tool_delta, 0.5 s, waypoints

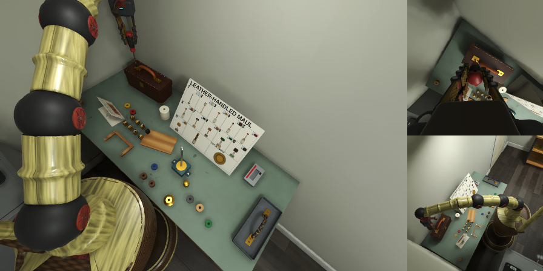R -292 589 854, 0 100 0, 100 0 -1, 31. Base. Camera 886, 10 87 49, 99 -12 0

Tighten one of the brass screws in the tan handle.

R498502502500500633491 B500500500
